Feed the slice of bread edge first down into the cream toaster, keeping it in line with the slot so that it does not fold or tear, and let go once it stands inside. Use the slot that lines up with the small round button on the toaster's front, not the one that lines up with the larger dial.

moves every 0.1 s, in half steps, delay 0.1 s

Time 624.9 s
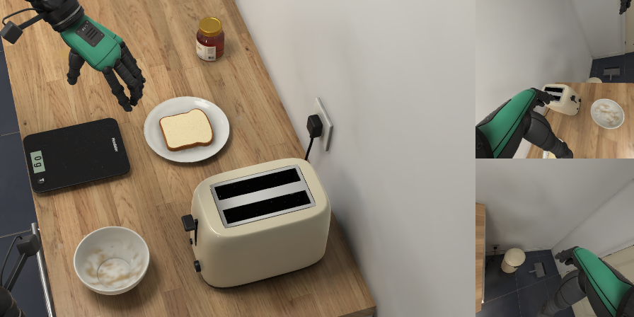C553 R442770360500600500589500454096t515488623i521606624m504606625r487607622l472604602e347727327 L445753483500600500412500547096t515512623i521394624m504394625r487393622l472396602e351728531

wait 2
Li501500500r500511501l500502501
Li502500500m501500500r500542494l502524507
Li502500500m502500500r502563467l506554496
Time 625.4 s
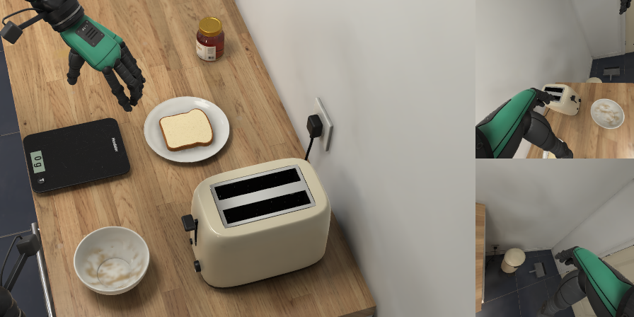C553 R442770360500600500589500454096t515488623i521606624m504606625r487607622l472604602e347727327 L445753483500600500412500547096t515512623i521394624m504394625r487396622l472396603e351728531

Lr503549448l507560468
Lr502522458l505537455
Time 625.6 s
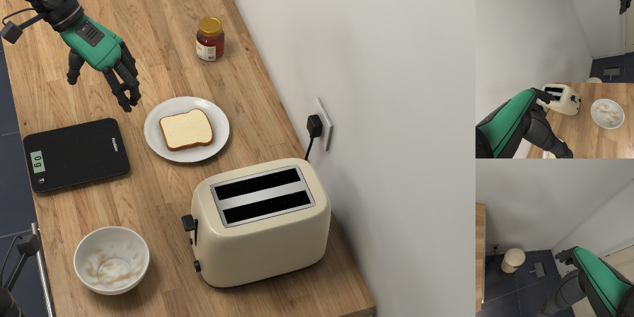C553 R442770360500600500589500454096t515488623i521606624m504606625r487607622l472604602e347727327 L445753483500600500412500547096t515512623i523395624m505394625r488439612l474425609e351728531

Ll501510466
Ll500500486
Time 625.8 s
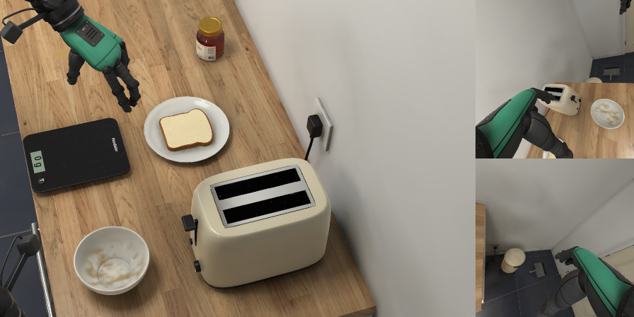C553 R442770360500600500589500454096t515488623i521606624m504606625r487607622l472604602e347727327 L445753483500600500412500547096t515512623i523394624m506394625r490460574l479462576e351728531

Lt504500500r500499496
Lt522486500l501500499
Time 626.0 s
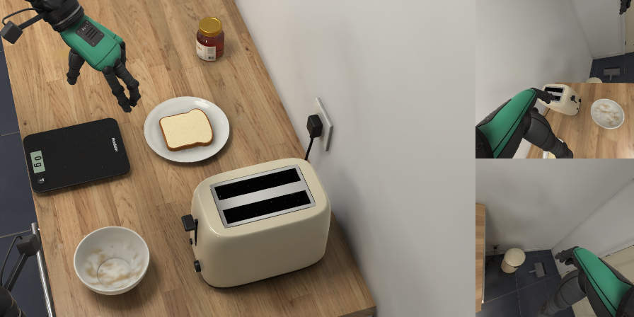C553 R442770360500600500589500454096t515488623i521606624m504606625r487607622l472604602e347727327 L445753483500600500412500547096t515512623i523394624m506394625r490461571l478462563e351728531

Lt521478502
Lt515478500
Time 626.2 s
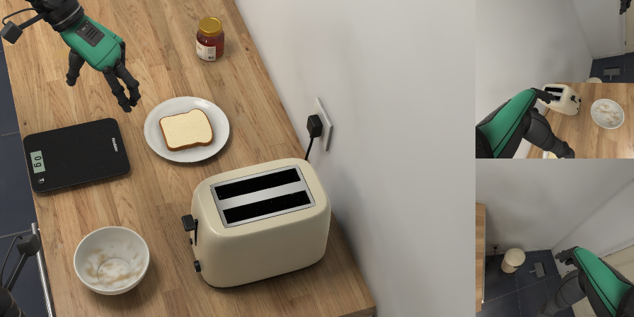C553 R442770360500600500589500454096t515488623i521606624m504606625r487607622l472604602e347727327 L445753483500600500412500547096t523509624i523394624m506394625r490460568l479462562e351728531

Lt509482498
Lt508489498
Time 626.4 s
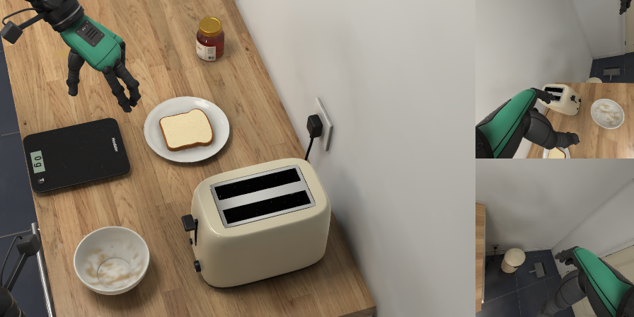C553 R442770360500600500589500454096t515488623i521606624m504606625r487607622l472604602e347727327 L445753483500600500412500547084t536493625i523394624m506394625r490460568l479462562e351728531

Lt506495498
Lt505498498
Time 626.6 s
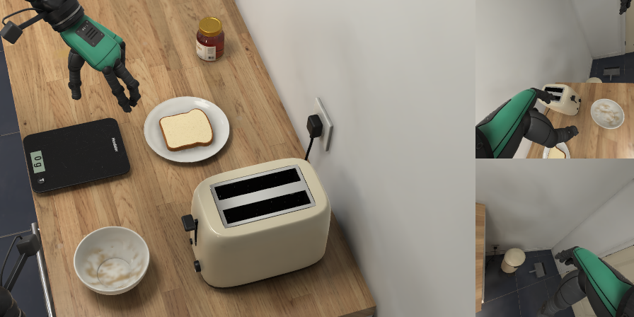C553 R442770360500600500589500454096t515488623i521606624m504606625r487607622l472604602e347727327 L445753483500600500412500547075t542484623i523394624m506394625r490460568l479462562e351728531

Lt506500498
Lt506500498
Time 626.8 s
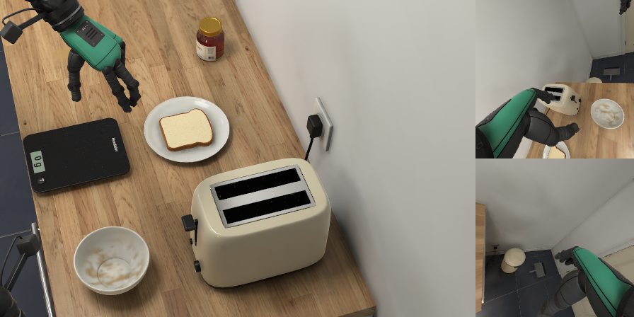C553 R442770360500600500589500454096t515488623i521606624m504606625r487607622l472604602e347727327 L445753483500600500412500547073t545482622i523394624m506394625r490460568l479462562e351728531

Lt507500498
Lt507500498
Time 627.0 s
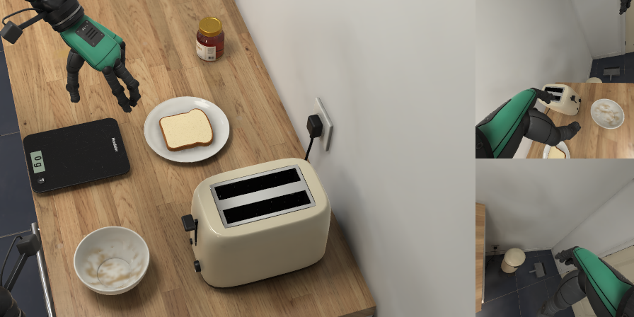C553 R442770360500600500589500454096t515488623i521606624m504606625r487607622l472604602e347727327 L445753483500600500412500547073t549482621i523394624m506394625r490460568l479462562e351728531

Lt507500498
Lt507499498
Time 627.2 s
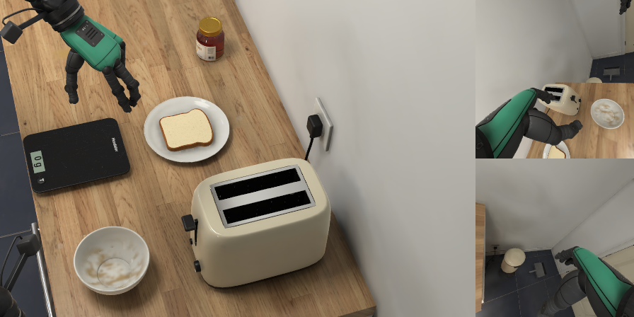C553 R442770360500600500589500454096t515488623i521606624m504606625r487607622l472604602e347727327 L445753483500600500412500547073t554482619i523394624m506394625r490460568l479462562e351728531

L501506504500498500500t507499497
L505514512499496498500t508499497
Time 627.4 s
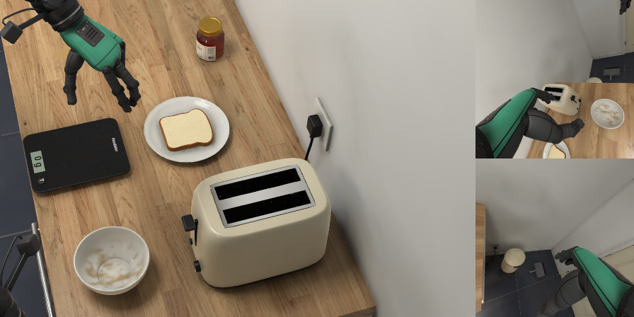C553 R442770360500600500589500454096t515488623i521606624m504606625r487607622l472604602e347727327 L445753483500600500412500547073t558482618i523394624m506394625r490460568l479462562e351728531

L511530522500492497500t508499496
L518548535502488496500t508499496
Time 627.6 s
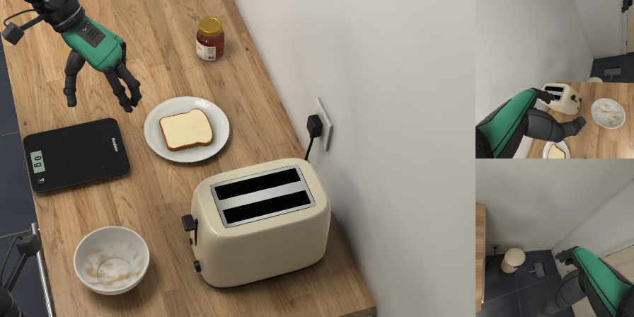C553 R442770360500600500589500454096t515488623i521606624m504606625r487607622l472604602e347727327 L445754484500600499411500545072t563481616i523394624m506394625r490460568l479462562e350728531

L524564548500484494500t509498495
L529576557499480493500t509498494e480504502
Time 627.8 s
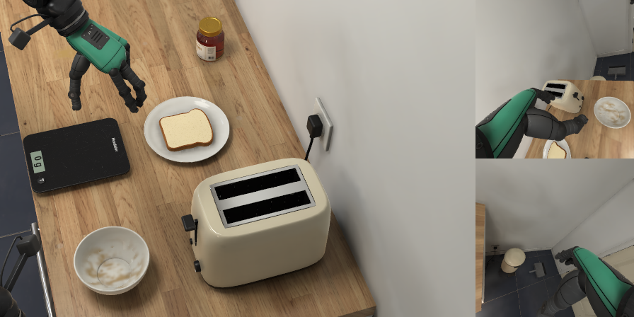C553 R442770360500600500589500454096t515488623i521606624m504606625r487607622l472604602e347727327 L447760488501600500409501541071t568480613i523394624m506394625r490460568l479462562e349729532

L532582560499478493500t509498494e485498498
L532584560499478493500t509498494
